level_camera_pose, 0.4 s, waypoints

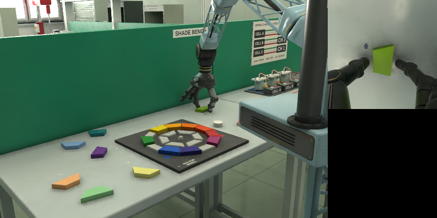R 189 483 1651, -2 100 2, -65 -3 76, 55, tips 0 -40 176, 30 125 157, 0 38 178, -30 125 157. Base. Camera 496, -1 29 96, 100 3 0
R547621663498600502435497576055t500500500i500500500m500500500r500500500 B500500500

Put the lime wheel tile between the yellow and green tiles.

R547621663498600502435497576024t500513500i500501500m500487500r500501500
